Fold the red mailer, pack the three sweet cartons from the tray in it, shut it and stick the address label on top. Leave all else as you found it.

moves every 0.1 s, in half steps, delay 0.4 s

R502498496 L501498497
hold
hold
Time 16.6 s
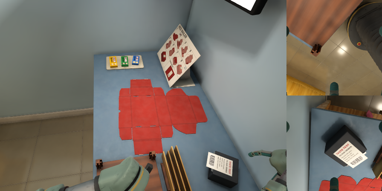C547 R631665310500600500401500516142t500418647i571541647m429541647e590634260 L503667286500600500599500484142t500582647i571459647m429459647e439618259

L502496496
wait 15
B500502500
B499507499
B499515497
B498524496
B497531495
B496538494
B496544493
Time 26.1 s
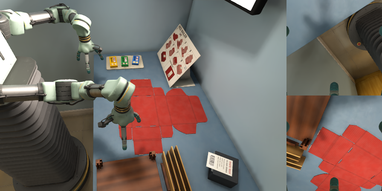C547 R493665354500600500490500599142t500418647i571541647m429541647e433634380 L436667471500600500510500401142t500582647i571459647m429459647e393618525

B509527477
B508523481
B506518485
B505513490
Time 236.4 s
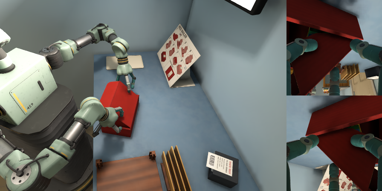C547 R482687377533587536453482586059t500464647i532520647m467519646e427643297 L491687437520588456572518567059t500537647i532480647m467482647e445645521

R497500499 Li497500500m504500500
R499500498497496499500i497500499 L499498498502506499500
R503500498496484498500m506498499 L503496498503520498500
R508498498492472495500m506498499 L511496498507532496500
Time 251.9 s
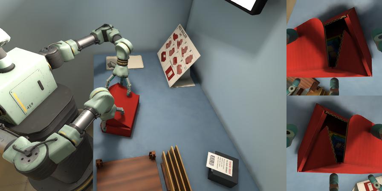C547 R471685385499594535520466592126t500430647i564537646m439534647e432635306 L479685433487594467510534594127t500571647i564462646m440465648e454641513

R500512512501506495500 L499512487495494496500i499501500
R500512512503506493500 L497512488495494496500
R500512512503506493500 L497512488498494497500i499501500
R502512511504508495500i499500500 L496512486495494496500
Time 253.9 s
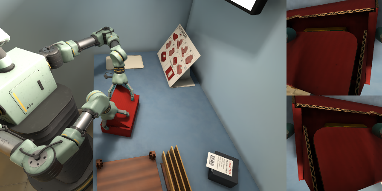C547 R476694391520592535543460581128t500427646i562536647m437537646e433643308 L482694426507592461486540591128t500574646i562464647m439464646e453646514

R484506505499464517500i501499500m504499502 L484508493504536518500t500499500i501496499m506498501
R484506505501464518500m506499502 L482506494505536520500m506498501
R484506505500466519500m508499503 L484508496507534519500i500499500m505500501
R486506504498470520500 L484508496509532518500i501500500m503501501
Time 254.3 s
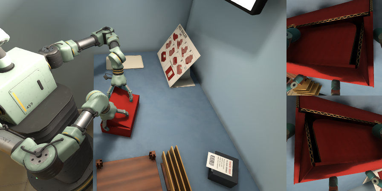C547 R475696392514593534533464587129t500428647i561537647m434535645e434643310 L481696426502593464498536593125t500572647i560468648m436467646e455646512

R487506506496472521500m509498503 L486508497510528520500t500499501i502500500
R489508505496474521500m508497502 L486506497510526520500
R489510505496480516500m509496502 L489510497509518515500t500499500
Rt500501501m511495503 Lt500497500i499500500m508503502
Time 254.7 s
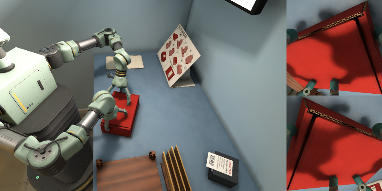C547 R473697392500594535521466592129t500429647i562536647m435537646e435643312 L479697425489594468511534594127t500573647i560465647m437464646e457645510

Rt500501500m513494503 Lt500495501i496502501m511505504
Rm513493503 Lt500494501i495503501m512507504
Rm512492503 L493510497505504509500i495503501
Rm511491504 Lt500494501m512509504
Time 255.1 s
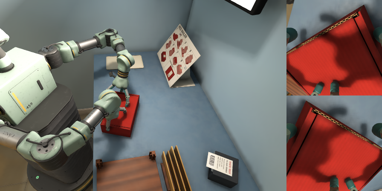C547 R472697393490594533512468594130t500429647i562536647m433539645e437641316 L477697425479594472520532593131t500573647i561465647m433462645e461645506

Rm510490504
R493510500 L492508498t500496501i500499500m510508503
R491504494 L493502504t500497501i502499500m509507503
R492494486 L495492510t500498500i503498499m508507502
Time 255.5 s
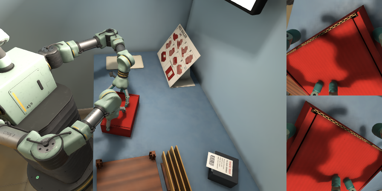C547 R472697393489594533511468594128t500428647i562536647m440540646e437641316 L477697426479594472520532593126t500572647i556468648m434460645e461645506

R491472477 L495470519i504498499m507507503
R488448470t500501500m505489502 L497446525
R488422465t500499500m500490501 L500420531t500502500i504498499m499501501
R488410465m493501499 L500410531
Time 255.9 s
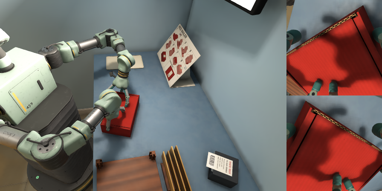C547 R471697393489594533510468594126t500428647i562536647m442541647e437641316 L477697426478594473521532593126t500571647i556467648m434459645e461645505

R492432475m492505498 L497432523
R494464487t500499500m493507498 L497464511
R497490495
hold
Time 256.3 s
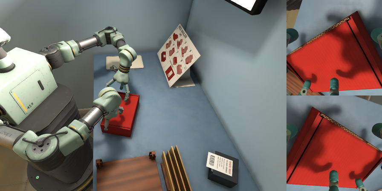C547 R470688388486594532511470595119t500430647i562536647m446529649e436636314 L478688430476594475521531593124t500571647i560465647m439465647e460641507

hold
hold
hold
R497496499 L497498499
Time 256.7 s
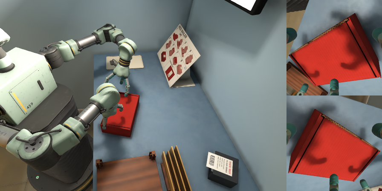C547 R470682386486594532511470595127t500428647i562536647m438535647e434631312 L478682433475594475521530593127t500572647i561465647m438464647e458638508

hold
hold
hold
R497498499
hold
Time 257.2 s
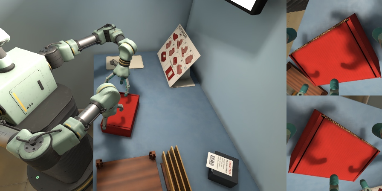C547 R470682386485594532511470595127t500428647i562536647m438535647e434631312 L478682433475594475521530593127t500572647i561465647m438464647e458638508

hold
B500499505
B501497514
L497496499 B502495526
B502492536
B503490545
B504489554
